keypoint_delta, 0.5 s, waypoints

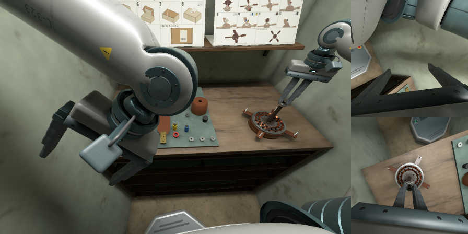R 492 369 446, 0 100 0, -91 0 42, 20. L -190 265 109, -70 70 -12, -71 -68 16, 128. Base. Camera 555, 0 73 68, 100 0 0

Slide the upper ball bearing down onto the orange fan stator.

R501556500 L500500500 B500500500
